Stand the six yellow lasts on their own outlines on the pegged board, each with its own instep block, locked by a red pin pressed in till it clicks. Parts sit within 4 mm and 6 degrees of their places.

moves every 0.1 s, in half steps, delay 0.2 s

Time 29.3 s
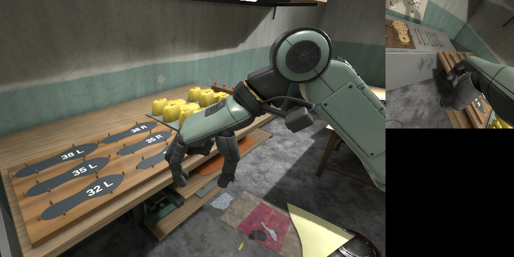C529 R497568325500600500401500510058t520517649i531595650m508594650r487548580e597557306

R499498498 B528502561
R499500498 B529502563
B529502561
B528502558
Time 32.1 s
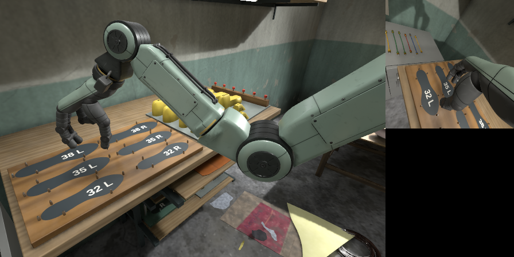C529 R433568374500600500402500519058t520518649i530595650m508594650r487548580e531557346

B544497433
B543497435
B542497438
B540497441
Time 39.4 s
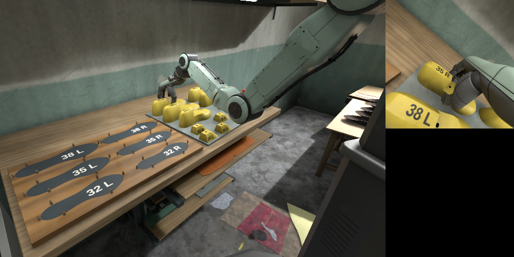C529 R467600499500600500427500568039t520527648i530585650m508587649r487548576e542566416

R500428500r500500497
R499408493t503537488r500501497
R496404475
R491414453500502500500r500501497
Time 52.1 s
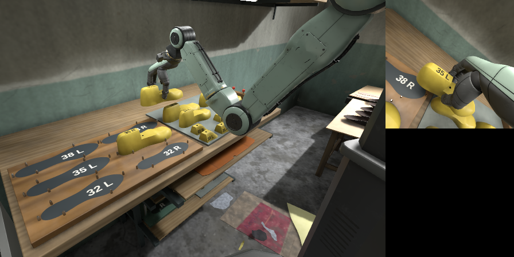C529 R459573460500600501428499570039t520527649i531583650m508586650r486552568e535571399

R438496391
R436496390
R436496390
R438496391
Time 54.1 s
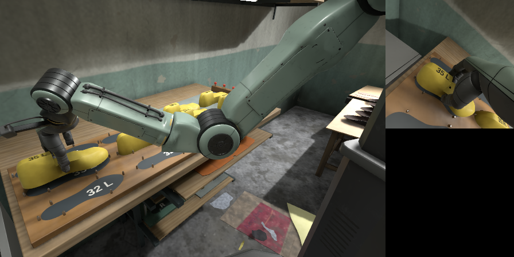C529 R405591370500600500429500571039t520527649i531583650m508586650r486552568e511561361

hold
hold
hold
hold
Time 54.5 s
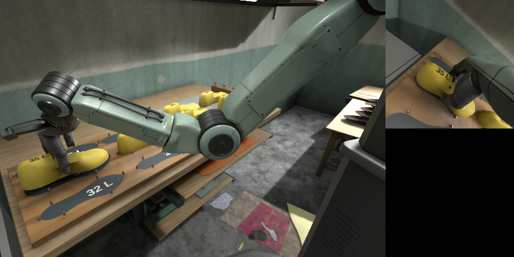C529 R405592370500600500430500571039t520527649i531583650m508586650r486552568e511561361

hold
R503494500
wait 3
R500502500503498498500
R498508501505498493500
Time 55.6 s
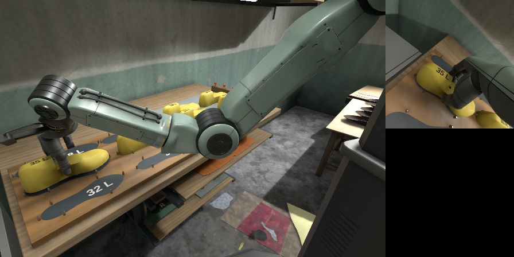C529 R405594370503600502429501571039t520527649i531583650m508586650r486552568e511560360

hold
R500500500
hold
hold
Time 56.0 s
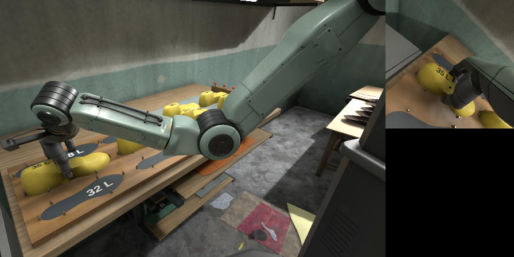C529 R405597370503600502429501571039t520527649i531583650m508586650r486552568e511561360

Rt502529491i498485496m500486495
Rt500510498i499495499m500495499
Rt500499500i500501500m499500500
Rm499501500
Ri500501500m500501500
R502494499t500500499i500501500m500501500
R502478499t500498500i500503500m500503500
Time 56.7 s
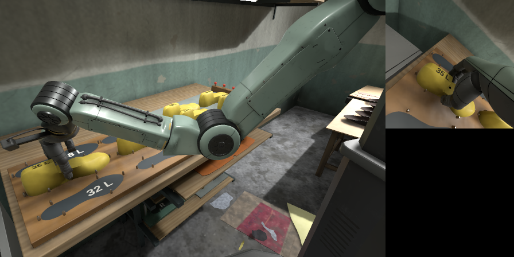C529 R405596370503600502429501571043t520524649i531585650m508588650r486552568e511561361

R502456503t500494500i500507500m500506500r500498503
R508432514t500492500i500509500m500509499r500497507
R518420526i500508500r500497508
R536436553500498500500i500504500m500503500r500499507
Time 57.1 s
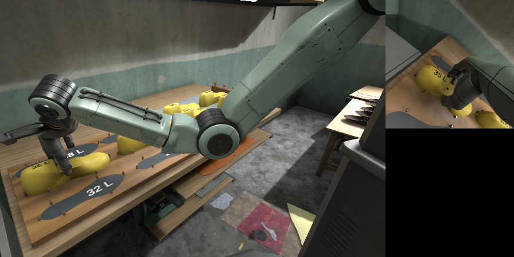C529 R406590371503600502429500571052t520521649i531590650m508592650r487551569e510560361

R553464578r500500505
R562486591m500499500r500500503
R563496593
R563502593t499500500
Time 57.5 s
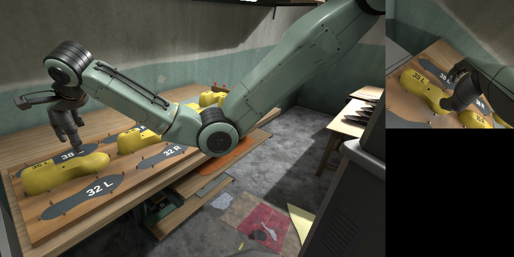C529 R415578384502600502429500570061t520516648i531596650m508597650r487549578e514564368

R563502593500500500500r500500501
R563502593
R563500590
R563500590499498498500
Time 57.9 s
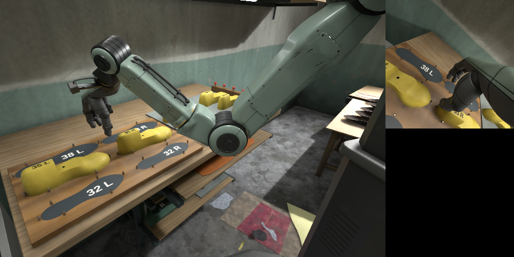C529 R428578404501600502428500570061t519516648i531596650m508596650r487549579e524570377

R562500591
R562500591500500500500
R562500591
R562500591
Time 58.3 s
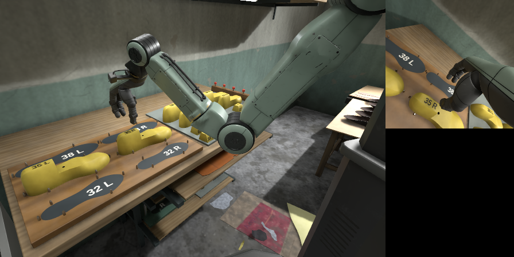C529 R442577424501600501428500569061t519516648i531596650m508596650r487549580e532573385

R562500591
R562500591500500500500
R562500591
R563500590
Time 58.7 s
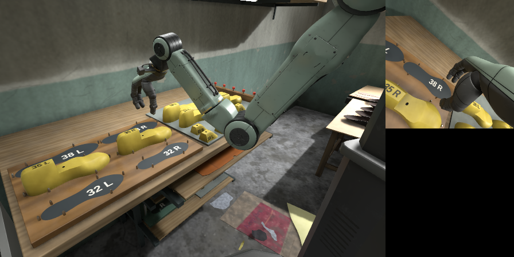C529 R456578444501600501428500569061t519516648i531596650m508596650r487549580e538574393

R563500590501500502500
R560502590
R560504590500500500500
R557508585
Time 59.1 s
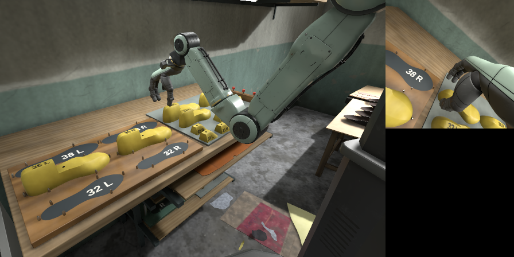C529 R470578464500600501427500569061t519516648i531596650m508596650r487549580e544574401

R550514573
R536516553
R522516531
R511514514
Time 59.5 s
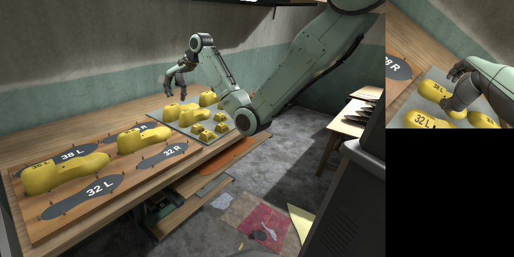C529 R481580482500600500427500568061t519516648i531596650m508596650r487549580e548572408

hold
R500504500500498500500
hold
hold
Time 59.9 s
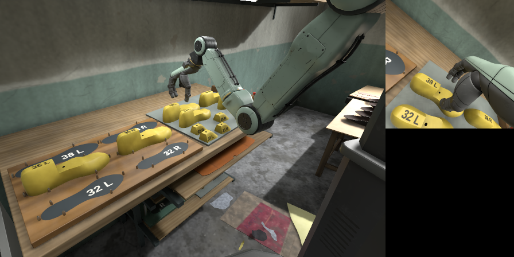C529 R483582485500600500427500568061t519516648i531596650m508596650r487549580e549573408

hold
hold
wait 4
R499516498
R499532498
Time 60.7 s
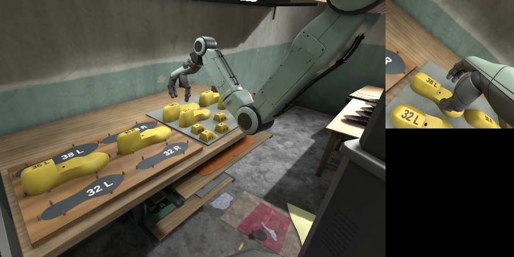C529 R483583485500600500427500568061t519516648i531596650m508596650r487549580e549573408

R500544500500502500500
R500548500501502502500
R500550497
R500544500
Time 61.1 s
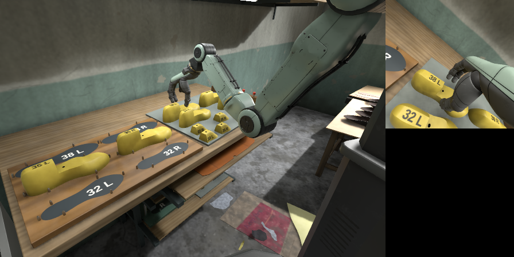C529 R483592485500600500427500568061t519516648i531596650m508596650r487549580e551575405

R500534500
R500522500
R500512500
hold
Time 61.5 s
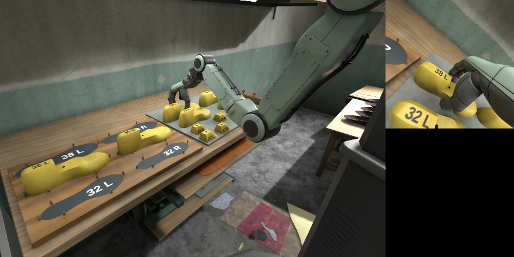C529 R483599485500600500427500568061t519516648i531596650m508596650r487549580e553576402

hold
hold
Rt500504500i500496500m500497500
Rt500505500i500495500m500495500
Rt500505500i500495500m500495500
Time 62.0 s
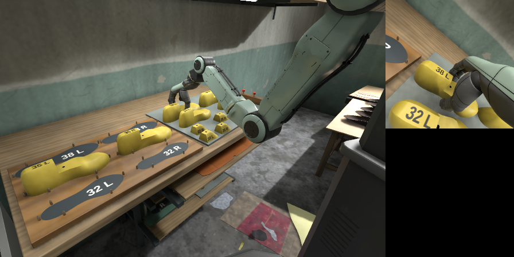C529 R483600485500600501427499568060t519517648i531595650m508596650r487549580e553576402

Rt500504500i500495500m500495500
Rt500503500i500495500m500495500
Rt500503500i500494500m500501500
Rt500503500i500494500m500501500
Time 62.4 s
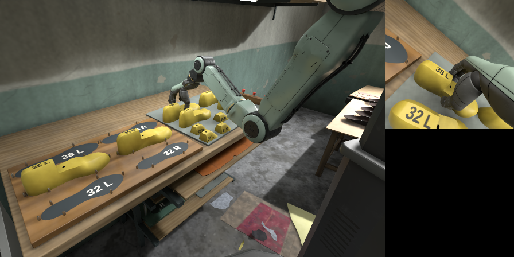C529 R483600485500600501427499568048t519522648i531588650m508591650r487549580e553576402

Rt500504500i500499500
Rt500506499i499496499m500496499r500500499
Rt502520496i498489497m500489497r500500497
Rt503532491i498481495m499483495r500500496
Rt503535489i498480494m499482494
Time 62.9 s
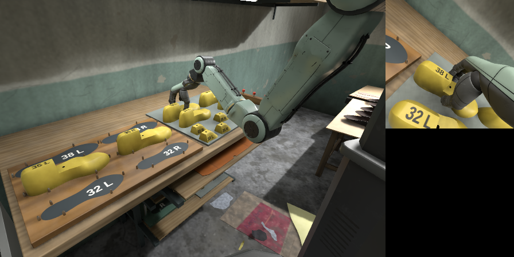C529 R483600485500600501427499568045t519525648i531587650m508590650r487549579e553576402

R502488499t503536489i498479495m499482495r500500497
R500470500r500500497
R498440501t504536489r500500497
R499412498r500501497
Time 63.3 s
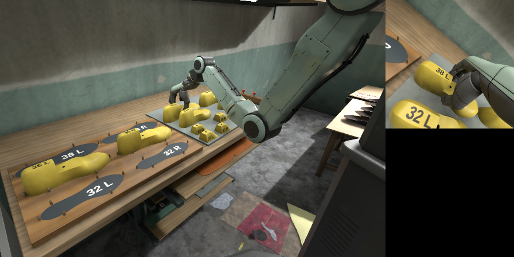C529 R483599484500600500427500568042t519525648i531585650m508588649r487549575e553576403

R489400489t504537488r500501497
R471406472
R452428451r500501497
R435456437
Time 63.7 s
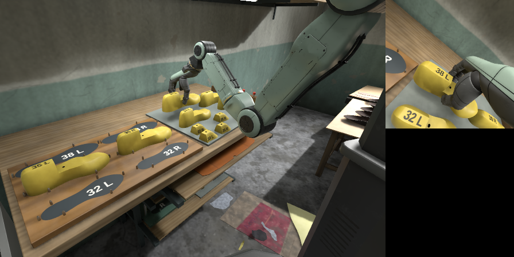C529 R481581483499600501427499569042t519525648i531585650m508588650r487550571e547572408

R426480428
R425492424499502498500r500501498
R425496424
R425496424
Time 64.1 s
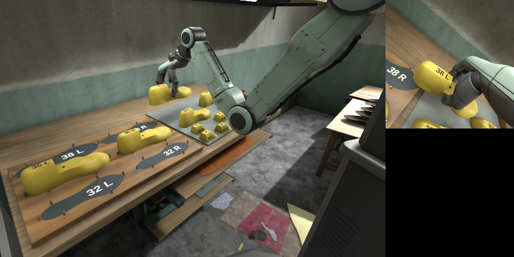C529 R467574469500600501427500569042t519525648i531585650m508588650r487551568e539571404

R426496426
R426496426500500503500
R426496426
R426496426
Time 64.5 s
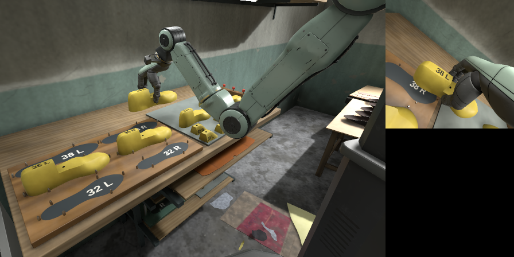C529 R450574452500600500428500569042t519525648i531585650m508588650r486551567e531569397

R425496424500502500500
R426494426
R426494426
R426496426
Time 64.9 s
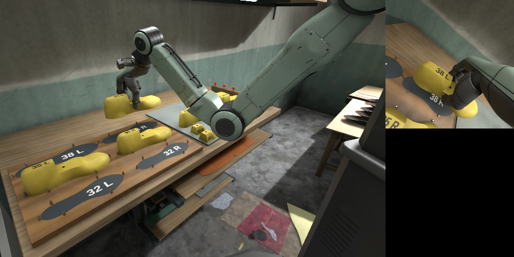C529 R434574436500600500429500570042t519525648i531585650m508588650r486551567e522566390

R426496426
R426494426
R426494426500502503500
R428496424
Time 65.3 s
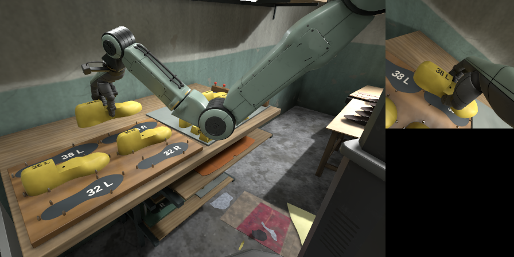C529 R417574420500600500429500570042t519525648i531585650m508588650r486551567e512560383

R428496424
R426496426
R428504427
R430518430500502500500
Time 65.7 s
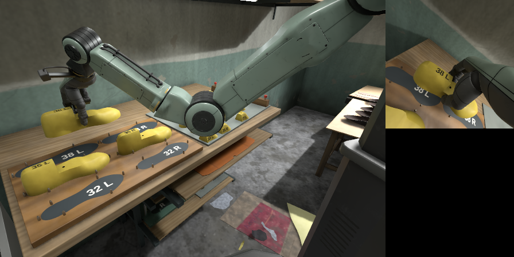C529 R401574403500600500430500571042t519525648i531585650m508588650r486551567e501551375

R447538445
R473560473
R494566492
R501550502
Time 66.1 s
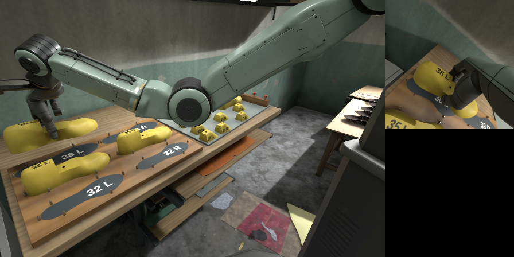C529 R387581389501600500430501572042t519525648i531585650m508588650r486551567e495544369

R502528503
R501514502
hold
R501498502
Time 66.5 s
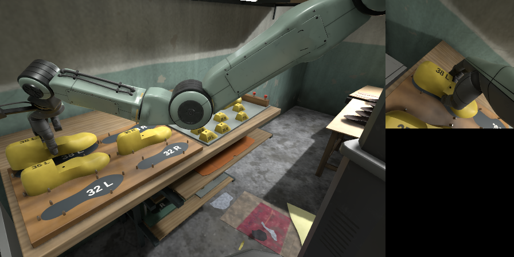C529 R387591389500600500430500572042t519525648i531585650m508588650r486551567e496546369

hold
hold
R502494499
hold
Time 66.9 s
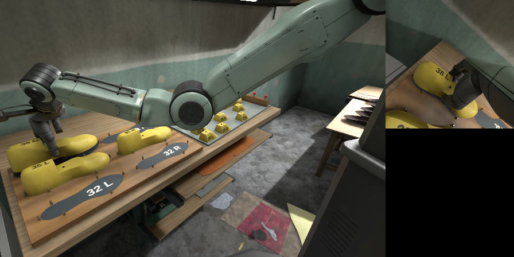C529 R387592389500600500430500572042t519525648i531585650m508588650r486551567e496546369

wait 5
R503494500
hold
hold
hold
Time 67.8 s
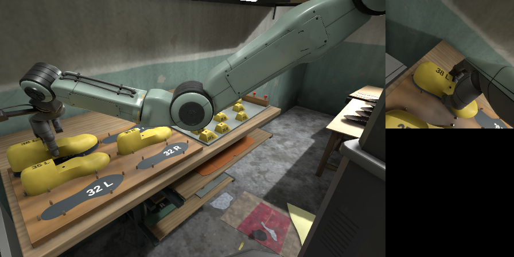C529 R387591389500600500430500572042t519525648i531585650m508588650r486551567e497546369

R498504501502500499500
R498510501
R498512501
R501512502
R503510500
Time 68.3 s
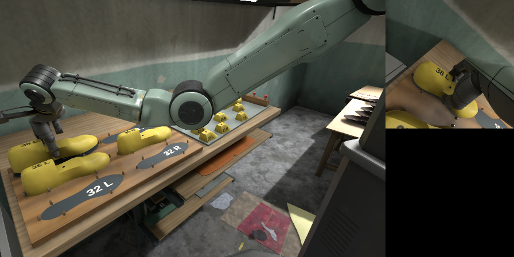C529 R386593389501600501430500572042t519525648i531585650m508588650r486551567e496546369

R503510500
hold
hold
hold
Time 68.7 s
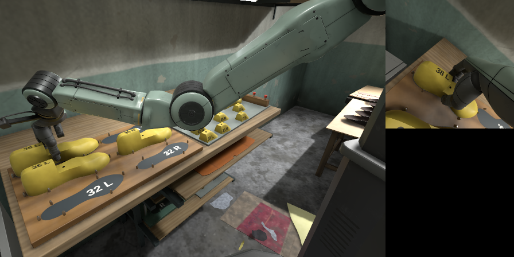C529 R387597390501600501430500572042t519525648i531585650m508588650r486551567e496546369

R500498500t502528492i499485496m500487496
Rt500510498i500495499m500496499
Rt500499500i500501500m500501500
hold
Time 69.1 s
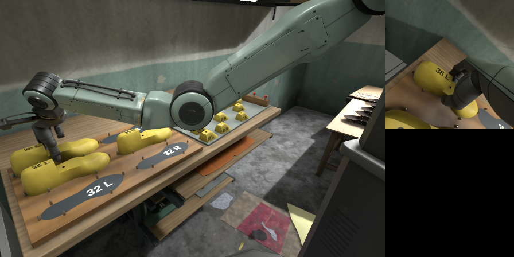C529 R386597390501600501430500572043t519525648i531585650m508588650r486551567e496546369

Ri500501500
R502494499t501500500i500501500m500501500
R502478499t500498500i500503500m500503500
R504458502t500494500i499507500m500507500r500499504
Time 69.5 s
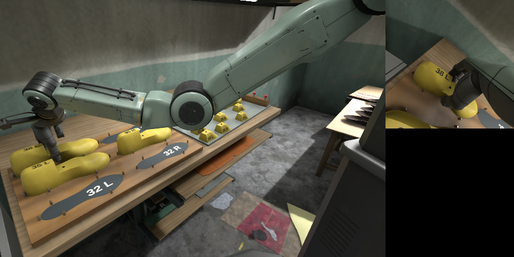C529 R386596390501600501430500572047t519523649i531587650m508590650r486551567e496546369

R510432510t500492500i500509500m500509500r500498506
R523420523t500495500m500505500r500499506
R544434547m500501500r500499507
R567462569m500498500r500499506
